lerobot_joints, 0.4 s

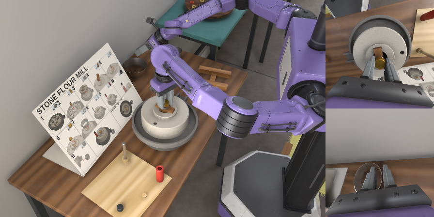R joints 93 41 70 78 46 38 62, 742 -222 73, 76 12 -64, -5 -97 -24, 22. L joints 115 38 69 92 78 102 159, 534 168 163, -1 0 -100, 63 78 -1, 29. Torso joints 622. Camera 358 1040 1065, 14 -67 -72, -98 -21 0
{"right_j1.pos": 93.1, "right_j2.pos": 40.6, "right_j3.pos": 70.3, "right_j4.pos": 78.2, "right_j5.pos": 46.4, "right_j6.pos": 38.3, "right_j7.pos": 61.8, "right_grip.pos": 23, "left_j1.pos": 115.4, "left_j2.pos": 37.8, "left_j3.pos": 68.6, "left_j4.pos": 91.7, "left_j5.pos": 78.2, "left_j6.pos": 102.4, "left_j7.pos": 158.5, "left_grip.pos": 31, "t1.pos": 621.8}

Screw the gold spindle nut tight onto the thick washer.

{"right_j1.pos": 93.1, "right_j2.pos": 40.5, "right_j3.pos": 70.3, "right_j4.pos": 78.0, "right_j5.pos": 46.6, "right_j6.pos": 38.2, "right_j7.pos": 61.7, "right_grip.pos": 23, "left_j1.pos": 117.0, "left_j2.pos": 37.3, "left_j3.pos": 66.4, "left_j4.pos": 91.4, "left_j5.pos": 80.5, "left_j6.pos": 100.6, "left_j7.pos": 105.3, "left_grip.pos": 0, "t1.pos": 621.8}
